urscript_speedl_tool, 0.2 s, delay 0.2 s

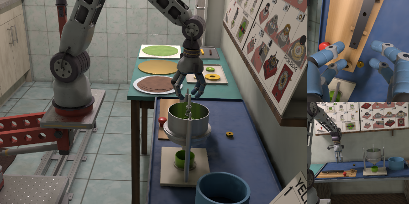R 138 552 1262, -3 100 0, 95 3 31, 44, tips 18 -30 146, 18 30 146, -18 30 146, -18 -30 146. Camera 675, 1 42 91, 100 -2 0

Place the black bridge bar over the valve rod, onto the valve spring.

speedl(in_tool([0.108, 0.005, 0.090, -0.07, -0.03, 0.53]), a=5)
rq_move(165)
set_thumb([0.000, 0.000, 0.000])
set_index([0.000, 0.000, 0.000])
set_middle([0.000, 0.000, 0.000])
set_ring([0.000, 0.000, 0.000])
